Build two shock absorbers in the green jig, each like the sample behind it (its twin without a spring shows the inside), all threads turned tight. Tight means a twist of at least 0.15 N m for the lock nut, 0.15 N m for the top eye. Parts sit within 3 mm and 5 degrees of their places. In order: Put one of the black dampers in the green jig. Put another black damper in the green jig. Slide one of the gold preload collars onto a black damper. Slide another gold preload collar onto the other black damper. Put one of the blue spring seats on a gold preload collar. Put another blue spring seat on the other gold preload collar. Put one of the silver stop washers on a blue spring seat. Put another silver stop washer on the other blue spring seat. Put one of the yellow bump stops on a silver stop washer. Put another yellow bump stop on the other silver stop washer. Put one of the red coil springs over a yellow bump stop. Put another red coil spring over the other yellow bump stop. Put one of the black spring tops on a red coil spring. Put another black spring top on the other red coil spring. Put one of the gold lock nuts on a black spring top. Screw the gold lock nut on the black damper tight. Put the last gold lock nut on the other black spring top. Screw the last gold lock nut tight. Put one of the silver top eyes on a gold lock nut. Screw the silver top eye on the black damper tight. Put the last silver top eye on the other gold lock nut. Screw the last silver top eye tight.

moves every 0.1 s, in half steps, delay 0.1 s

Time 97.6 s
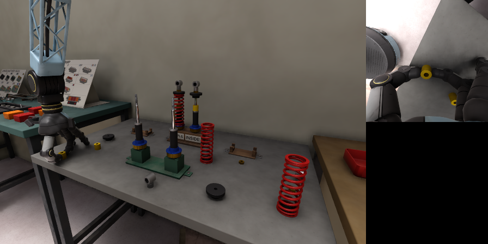C518 R387582409500600500503500600019t500476656i530615664m500519658r470616664e439421362

R507462499i500492505m500492498r500492505
R527438496t500506498i500492505m500491497r500492505
R548418496i500492505m500490496r500492505e553444458
R567410495i500492505r500492505e568442449
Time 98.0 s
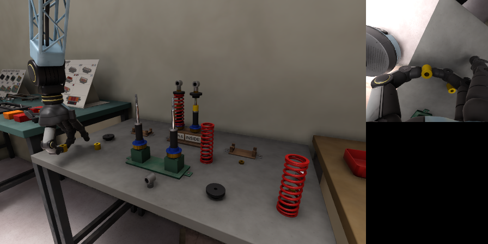C518 R391572408500600500503500600018t500478657i530606670m500519660r470606670e442415358

R576412496i500491504r500492504e569442445
R581416495e567444442
R585418494i500495502e564448439
R586420495r500497501e560452438
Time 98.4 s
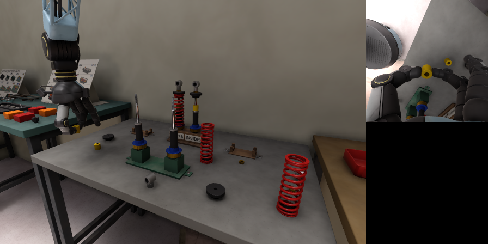C518 R407553407500600501503499600018t500478657i530596675m500519660r470598675e456402346

R589422495e555456436
R591426494e553460436
R594428494e550464436
R594430494e544466436
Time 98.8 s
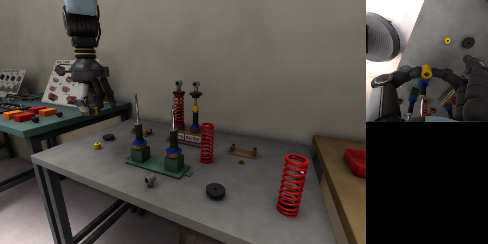C518 R427537406500600500503500600018t500478657i530595676m500519660r470595676e468392332

R596432494e540470437
R599436494e537474440
R599440494e533478444
R594450494e530482453
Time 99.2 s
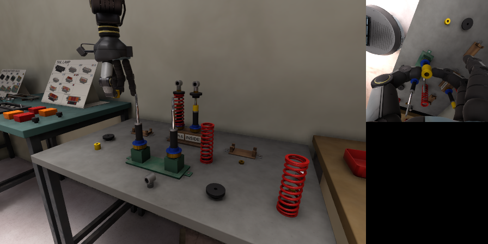C518 R448522405499600500503500600018t500478657i530595676m500519660r470595676e477385318

R582464494e526490464
R561484494
R537500498
R516504499
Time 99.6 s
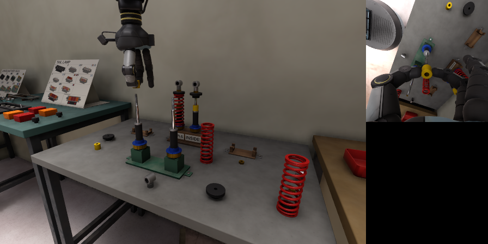C518 R463516404499600500503500600018t500478657i530595676m500519660r470595676e483383309

hold
R500500500
hold
hold
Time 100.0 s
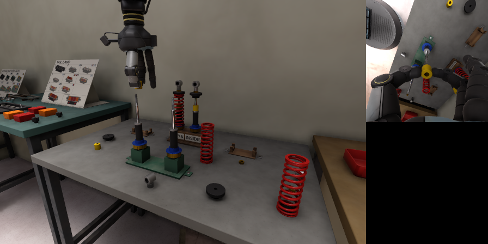C518 R464516404500600500503500600018t500478657i530595676m500519660r470595676e484383309

hold
R490510498503500500500
R483518497504500502500
R487520498
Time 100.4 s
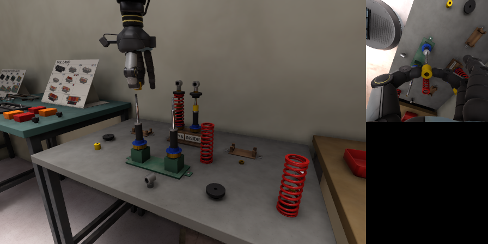C518 R463518404499600501503499600018t500478657i530595676m500519660r470595676e483383310

R496520498501500501500
R499522501
R497524500
R497536500
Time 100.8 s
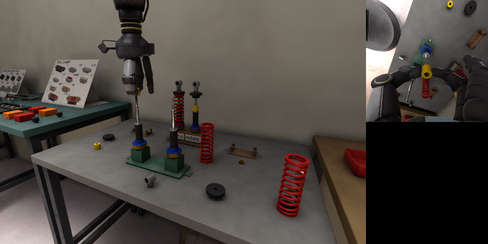C518 R462522403499600502503498600018t500478657i530595676m500519660r470595676e484384311

R500550500
R503554500
R500554500e515526527
R499558499
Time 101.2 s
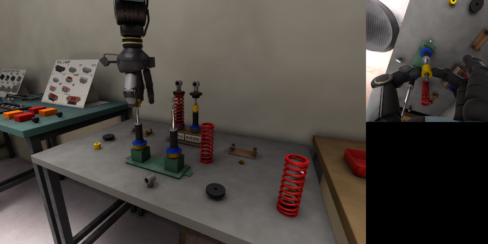C518 R462533404499600502503498600018t500478657i530595676m500519660r470595676e485388317

R499562499
R499548499
R500528500
R501510499
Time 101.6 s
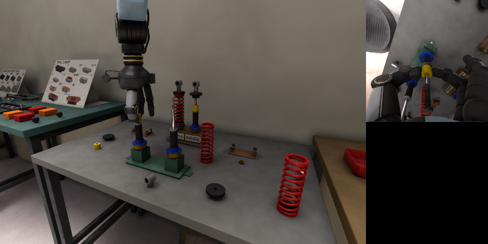C518 R462544403499600502503498600018t500478657i530594676m500519660r470595676e487394323

hold
R500500500
hold
hold
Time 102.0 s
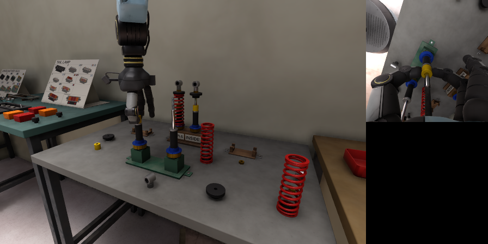C518 R462545403499600502503498600018t500478657i530594676m500519660r470595676e487394324

hold
hold
R500500500500496500500t500503499m500495498
R500500500500494500500t500500501m500499500
Rt500499500m500501500
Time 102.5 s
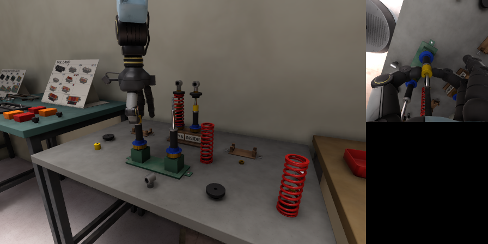C518 R462545403499600502502498600018t500478657i530594676m500519660r470595676e487394324

R500498500
R500486500500502500500t500499499m500501499
R500474500500506500500t500498499
R487474501500508500500t500494500i500502499m500505499r500502499
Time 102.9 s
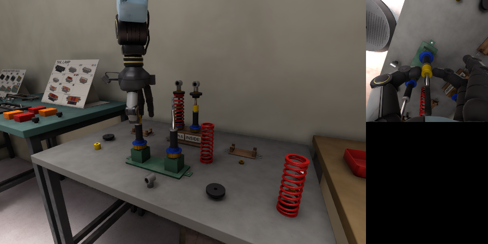C518 R462544403499600502501498600021t500476658i530594676m500521660r470595676e487394323

R470486506500512500500t500493500i500514493m500506500r500515492
R449504518500524500500t500496500i500520489m500505500r500517491
R429518529500536500500t500500501i500517490m500501500r500516490e455512546
R420532538500548500500t500499500i500515489m500502500r500515489
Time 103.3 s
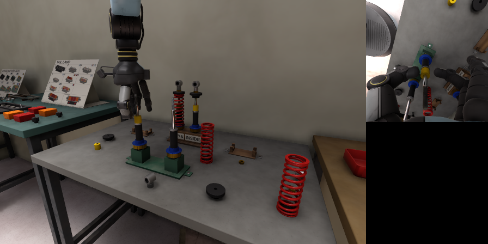C518 R456541405499600502512498599032t500471657i530606670m500526660r470607670e482392324

R423542540500556500500i500512491r500513490
R421544545500560500500t500499500i500509493
R421546545500564500500i500505496r500505496
R420550546500566500500
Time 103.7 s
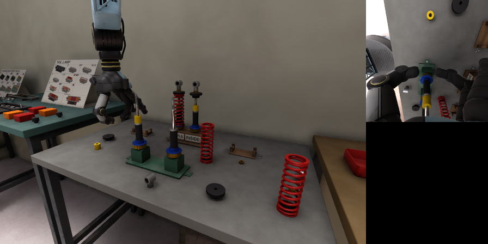C518 R439549414500600501550499586034t500470657i530623659m500528660r470623659e468397338

R417554549500568500500
R417556549500564500500e421550559
R423554543500554500500e429552551
R441546534501540499500e442544538
